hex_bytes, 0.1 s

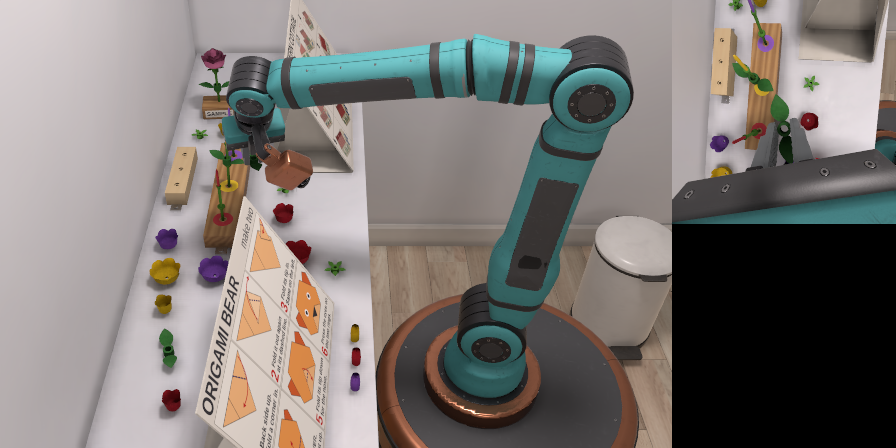R -163 875 1160, -10 93 35, 96 0 29, 18. Base. Camera 1048, 0 67 74, 100 0 0

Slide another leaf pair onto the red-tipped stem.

80972879D89B804688D93800800800
